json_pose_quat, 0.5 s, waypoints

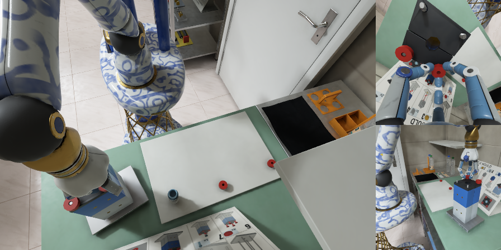R 513 -145 1083, 0 0 -100, -25 97 0, 23, tips 0 -18 146, 17 9 146, -18 11 146. Base. Camera 671 -16 1535, -46 19 -87, 33 94 3
{"arm": {"position": [0.513, -0.145, 1.083], "rotation": [0.002, -0.124, 0.992, 0.001], "gripper": 0.023, "thumb": [0.000, -0.018, 0.146], "index": [0.017, 0.009, 0.146], "middle": [-0.018, 0.011, 0.146]}, "base": [0.000, 0.000, 0.000]}

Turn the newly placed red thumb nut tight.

{"arm": {"position": [0.514, -0.145, 1.084], "rotation": [0.001, 0.457, 0.889, 0.003], "gripper": 0.008, "thumb": [0.000, -0.008, 0.141], "index": [0.001, 0.002, 0.137], "middle": [-0.002, 0.001, 0.138]}}
